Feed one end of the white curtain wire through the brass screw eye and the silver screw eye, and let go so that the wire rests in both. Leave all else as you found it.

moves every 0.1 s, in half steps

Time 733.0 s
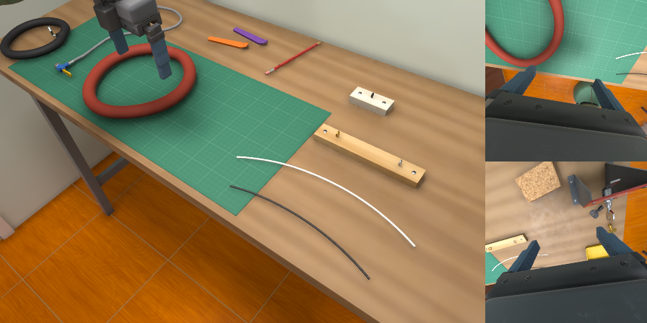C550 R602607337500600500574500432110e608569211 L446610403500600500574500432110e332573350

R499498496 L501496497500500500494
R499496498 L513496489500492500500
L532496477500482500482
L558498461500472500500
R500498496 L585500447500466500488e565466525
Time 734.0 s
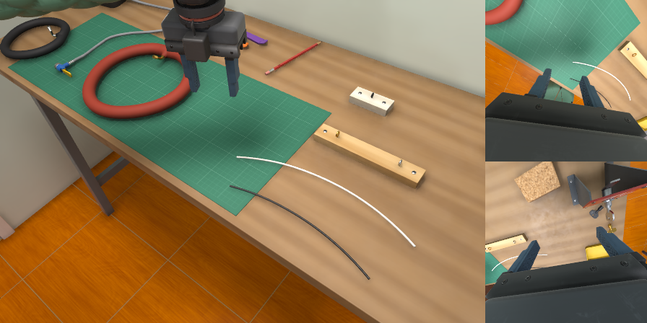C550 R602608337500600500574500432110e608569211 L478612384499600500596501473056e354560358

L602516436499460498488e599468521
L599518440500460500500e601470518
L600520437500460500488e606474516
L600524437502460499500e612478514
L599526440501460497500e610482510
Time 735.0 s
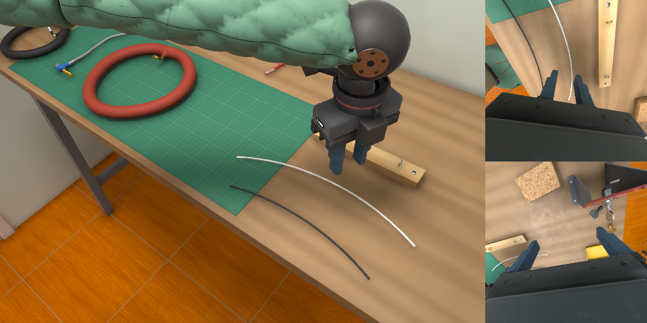C550 R602607337500600500574500432110e607569211 L530631353499600500589501546032e404548361

L564558459501464497500e589516499
L541546472499468498500
L525534482500474500500
L512516491499484498500
L505506496
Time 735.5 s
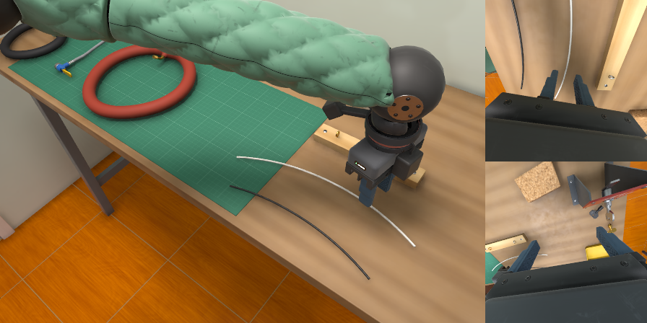C550 R602607337500600500574500432110e607569211 L539641348500600500577500564032e417550361

hold
hold
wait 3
L497494497
hold
R499496496
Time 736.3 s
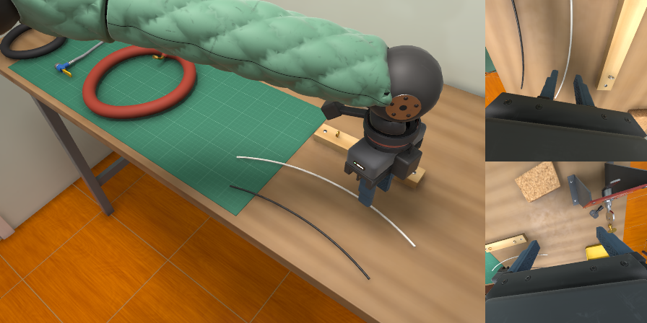C550 R602607337500600500574500432110e607569211 L539641348500600500577500564032e417550361

hold
hold
L501510497501500502491
L501522497501498502486
L501532497
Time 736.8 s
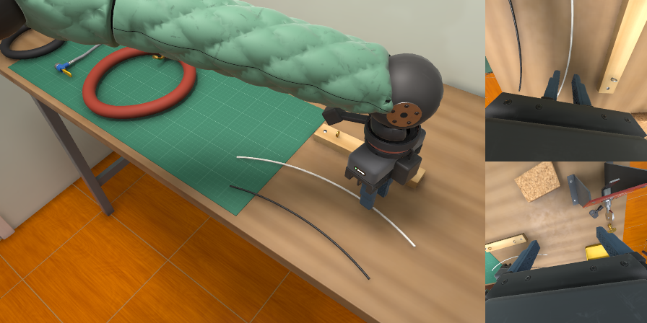C550 R602607337500600500574500432110e607569211 L539644348499600500576501565017e418551361

L501528497
L499522496e520518503
L499514496e518514502
Le513510501
L499500498
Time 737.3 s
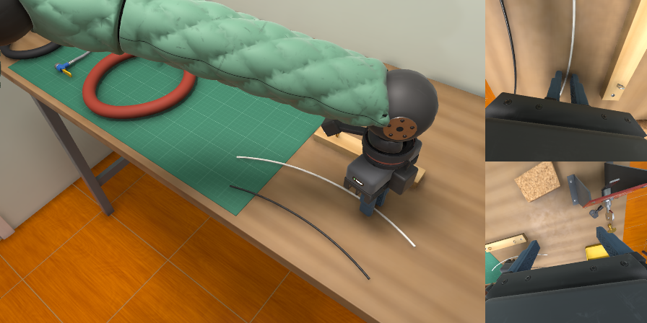C550 R602607337500600500574500432110e607569211 L539649348499600500576500565018e419553362

hold
R499498498 L499498498502500499482
hold
hold
hold
hold
